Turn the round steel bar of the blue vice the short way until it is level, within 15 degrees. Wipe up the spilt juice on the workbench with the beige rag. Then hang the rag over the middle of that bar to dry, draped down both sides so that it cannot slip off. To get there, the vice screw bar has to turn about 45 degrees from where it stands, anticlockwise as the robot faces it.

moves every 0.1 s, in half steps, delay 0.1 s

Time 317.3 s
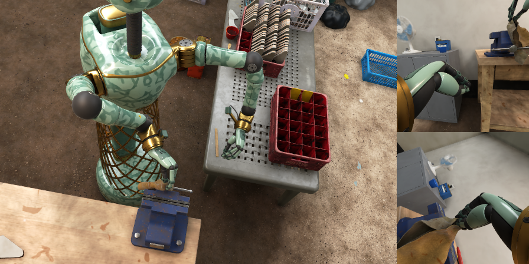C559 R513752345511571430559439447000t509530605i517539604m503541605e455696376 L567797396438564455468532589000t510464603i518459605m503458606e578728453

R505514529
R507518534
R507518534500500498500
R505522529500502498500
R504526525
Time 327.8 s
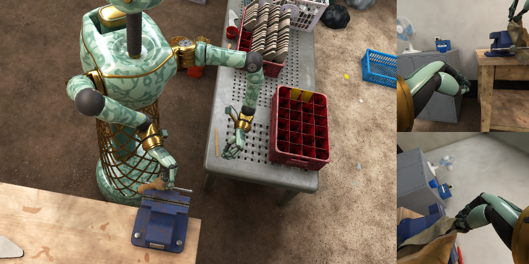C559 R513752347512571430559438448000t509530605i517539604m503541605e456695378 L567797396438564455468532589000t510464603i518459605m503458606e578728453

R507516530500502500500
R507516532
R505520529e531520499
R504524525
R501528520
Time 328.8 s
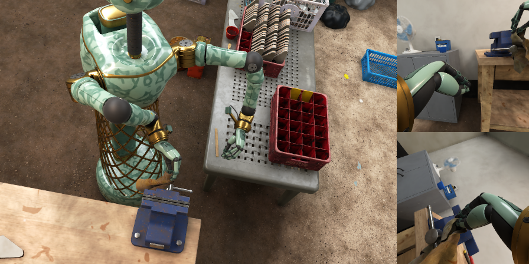C559 R517766358511570430558438447000t509530605i517539604m503541605e473705379 L567797396438564455468532589000t510464603i518459605m503458606e578728453

R510532514
R512530512
R513528510
R511530508
R509532508
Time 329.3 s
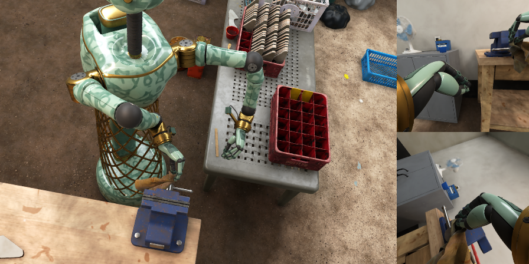C559 R521775362511570430558438447000t509530605i517539604m503541605e480713380 L567797396438564455468532589000t510464603i518459605m503458606e578728453

R505532505
R502524502
R500516502
R498508502
hold
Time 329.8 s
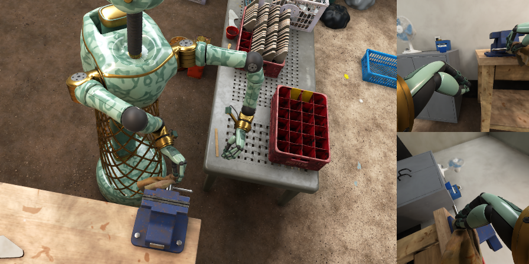C559 R522781362511570430558438447000t509530605i517539604m503541605e484719381 L567797396438564455468532589000t510464603i518459605m503458606e578728453

hold
hold
hold
hold
hold
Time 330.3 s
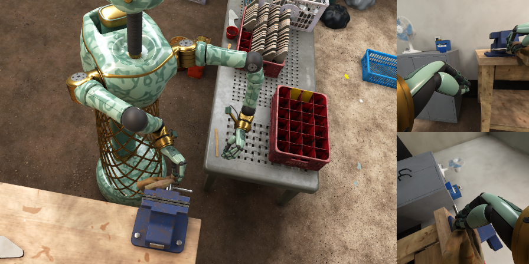C559 R522781362511570430558438447000t509530605i517539604m503541605e484719381 L567797396438564455468532589000t510464603i518459605m503458606e578728453

hold
R498498500
R502494498
R505490497500502498500
R507488495
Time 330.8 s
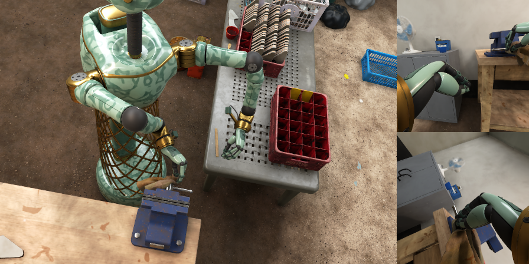C559 R523780362511570430558438447000t509530605i517539604m503541605e484719381 L567797396438564455468532589000t510464603i518459605m503458606e578728453

R505492497
R502494498
hold
hold
hold
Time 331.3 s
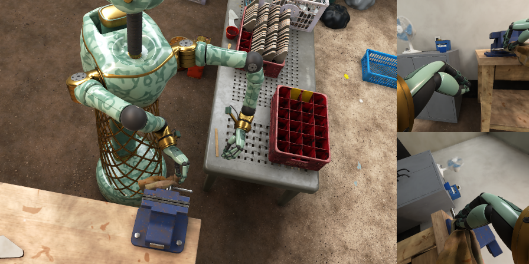C559 R525779361511571430557438447000t509530605i517539604m503541605e483717382 L567797396438564455468532589000t510464603i518459605m503458606e578728453

hold
hold
hold
hold
hold
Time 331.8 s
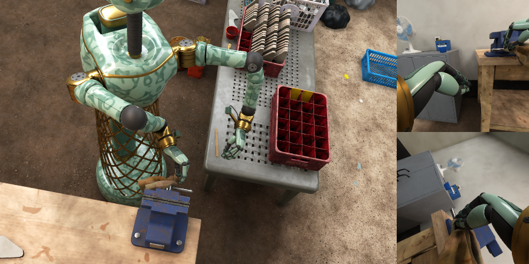C559 R525779361511571430557438447000t509530605i517539604m503541605e483717382 L567797396438564455468532589000t510464603i518459605m503458606e578728453

hold
hold
Re492510485
Re488522476
Rt504510497i500495498e487520478
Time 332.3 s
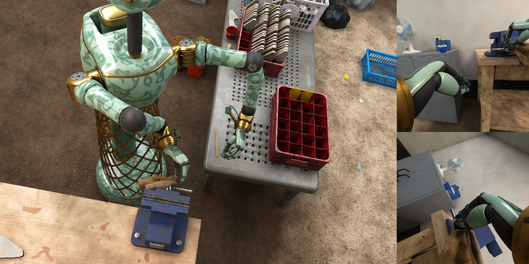C559 R525779361511571430557438447000t509530605i517539604m503541605e482718380 L567797396438564455468532589000t510464603i518459605m503458606e578728453

Rt503500500i501506502m500508502
Rt503483501i502527504m500524502
Rt503473500i500533502m500534501e503496505
Rt501474499i500529499m501526498
Ri499517497m501515498
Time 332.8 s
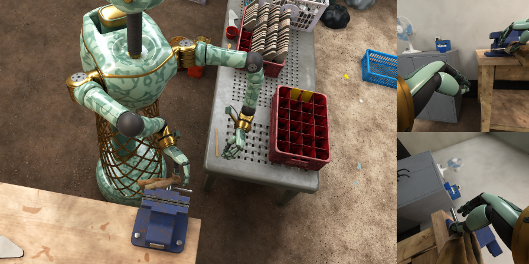C559 R525779361511571430557438447039t512513606i518564608m503567607e481720378 L567797396438564455468532589000t510464603i518459605m503458606e578728453

Rt500493499i500509498
Ri500504499
hold
hold
hold
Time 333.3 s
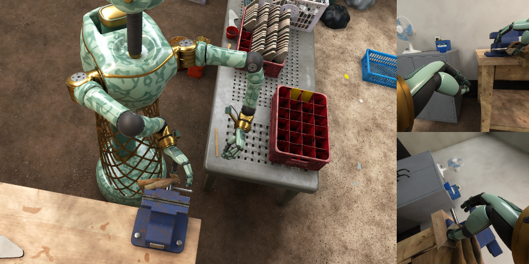C559 R525779361511571430557438447061t512502605i518576605m504576606e481720378 L567797396438564455468532589000t510464603i518459605m503458606e578728453

R500500502
hold
R500500502
hold
R497498504
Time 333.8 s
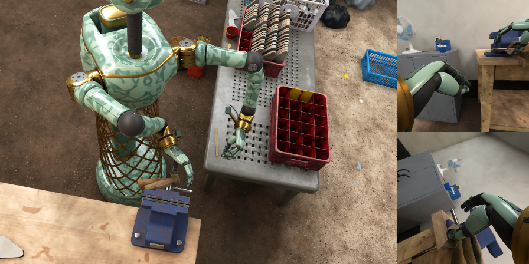C559 R525779361511571430557438447061t512502605i518576605m504576606e481720378 L567797396438564455468532589000t510464603i518459605m503458606e578728453

R499498504
R505498509
R510498514
R513496518
R514494525
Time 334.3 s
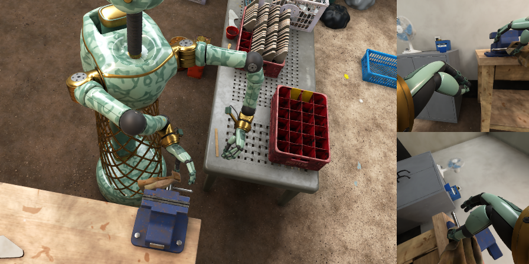C559 R527778363511571430557438447061t512502605i518576605m504576606e483720380 L567797396438564455468532589000t510464603i518459605m503458606e578728453

R516490529
R515486535
R512482540
R509476544
R507476544
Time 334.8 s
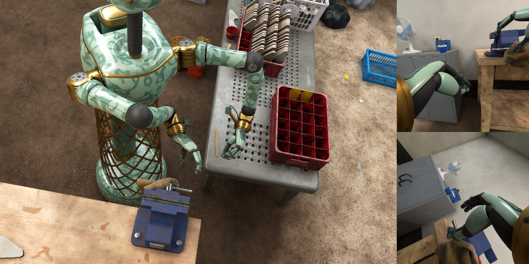C559 R532775373511571430557438447061t512502605i518576605m504576606e487720385 L567797396438564455468532589000t510464603i518459605m503458606e578728453

R505478541e509508510
R505482531e504516499
R501488516e503516496
R499496508
hold
